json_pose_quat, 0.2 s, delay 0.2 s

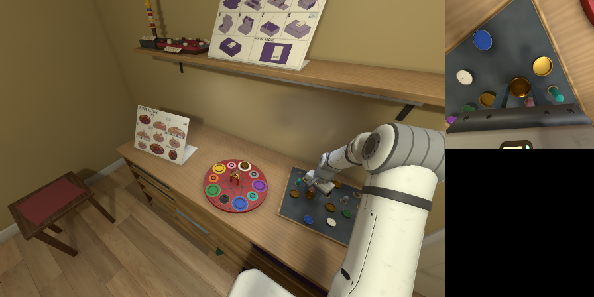R 608 78 59, 1 0 -100, 38 92 1, 45. Base. Camera -5 196 743, 63 42 -65, 55 -83 0
{"arm": {"position": [0.608, 0.078, 0.059], "rotation": [0.003, 0.194, 0.981, 0.003], "gripper": 0.045}, "base": [0.000, 0.000, 0.000]}

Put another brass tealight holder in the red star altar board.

{"arm": {"position": [0.598, 0.132, 0.137], "rotation": [0.003, 0.187, 0.982, 0.002], "gripper": 0.036}}
